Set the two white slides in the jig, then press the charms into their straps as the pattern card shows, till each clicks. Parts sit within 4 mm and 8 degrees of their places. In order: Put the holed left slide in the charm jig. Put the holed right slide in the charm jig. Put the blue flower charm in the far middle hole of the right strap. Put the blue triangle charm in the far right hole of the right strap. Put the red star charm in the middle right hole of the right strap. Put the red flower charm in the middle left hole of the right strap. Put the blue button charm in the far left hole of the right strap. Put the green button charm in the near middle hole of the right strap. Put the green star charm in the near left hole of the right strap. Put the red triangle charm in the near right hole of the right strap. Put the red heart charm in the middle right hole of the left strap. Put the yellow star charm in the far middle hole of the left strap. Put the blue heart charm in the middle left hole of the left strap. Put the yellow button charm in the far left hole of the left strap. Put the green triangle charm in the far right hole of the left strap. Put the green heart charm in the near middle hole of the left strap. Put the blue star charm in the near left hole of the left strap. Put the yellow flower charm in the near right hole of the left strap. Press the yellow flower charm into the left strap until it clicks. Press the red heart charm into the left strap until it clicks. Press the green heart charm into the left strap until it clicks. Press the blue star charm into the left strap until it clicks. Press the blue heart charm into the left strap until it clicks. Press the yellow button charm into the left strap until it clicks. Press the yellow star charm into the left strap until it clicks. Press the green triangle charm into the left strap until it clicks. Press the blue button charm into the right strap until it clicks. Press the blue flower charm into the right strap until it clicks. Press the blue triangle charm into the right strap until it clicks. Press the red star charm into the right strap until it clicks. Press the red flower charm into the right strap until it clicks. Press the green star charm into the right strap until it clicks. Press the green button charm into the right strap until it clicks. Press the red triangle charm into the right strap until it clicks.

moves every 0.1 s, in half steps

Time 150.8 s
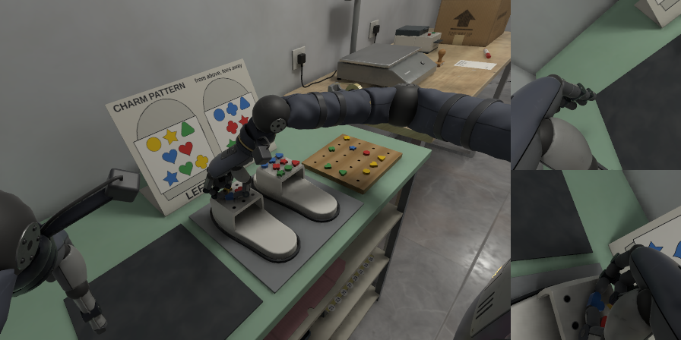C535 R477603371498600500400498503010t518528607i518563608m506543567r490541560l478541554e577567397 L437578302500600500568500427096t515512623i521397625m504394626r487393621l472396602e459556208

Rt499494500i499507499m500500502r500500501l500500501
Rt499497500i499505500m500500504r500500502l500499502
Rm500500506l501498503
R500498500m500500505r500500502l501499503
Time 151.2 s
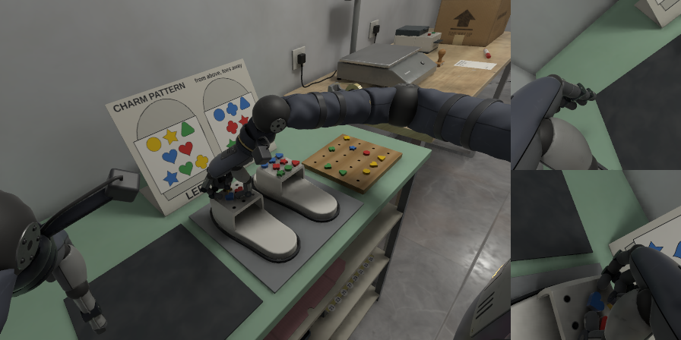C535 R477603371498600500400498503016t517524607i517569608m506543572r490541562l478539557e577567397 L437578302500600500568500427096t515512623i521397625m504394626r487393621l472396602e459556208

R500496500r500500502
R500488500m500500502r500500502l500500502
R501476499r500500502
R513472505r500500502
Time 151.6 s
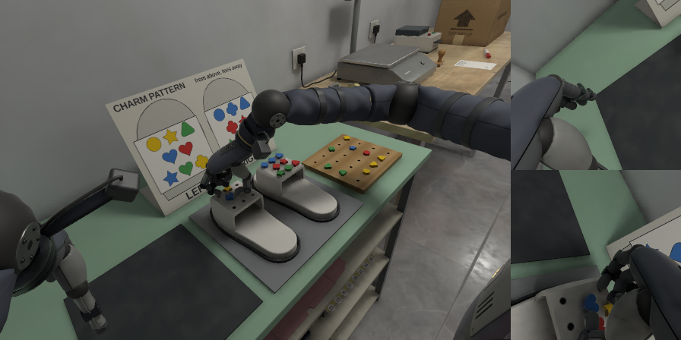C535 R477599371498600500400498503016t517525607i517569608m506543574r490541564l478539559e577565397 L437578302500600500568500427096t515512623i521397625m504394626r487393621l472396602e459556208

R535476513
R563482525
R584490533r500499501
R594496537
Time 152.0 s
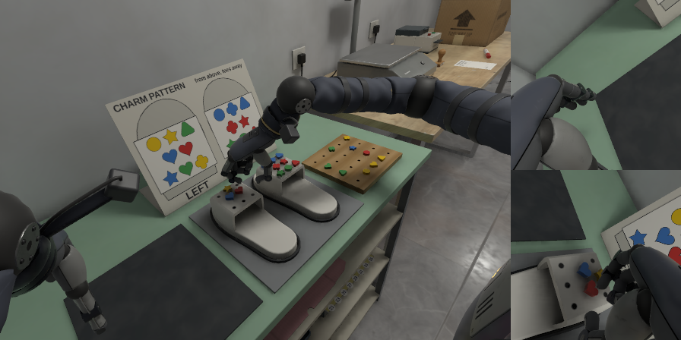C535 R491596376497600500400497503016t517525607i517569608m506543574r490541566l478539559e588565402 L437578302500600500568500427096t515512623i521397625m504394626r487393621l472396602e459556208

R598502539e600504526
R598506539e606500521
R597508537
R597510537
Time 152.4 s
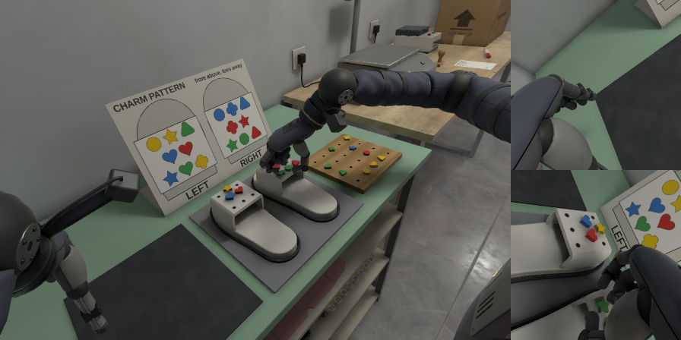C535 R512597384497600501400497503016t517525607i517569608m506543574r490540566l478539559e611566406 L437578302500600500568500427096t515512623i521397625m504394626r487393621l472396602e459556208

R598510539
R598512539
R597514537
R595516539
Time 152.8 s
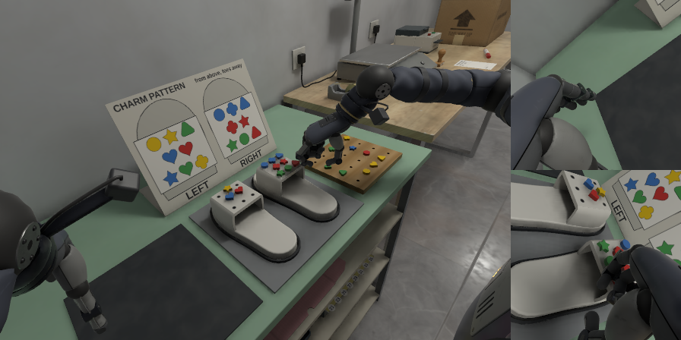C535 R534600392497600500400497503016t517525607i517569608m506543574r490540566l478539559e634567403 L438578302500600500568500427096t515512623i521397625m504394626r487393621l472396602e459556208

R595518539
R594520537
R594524537
R588530534
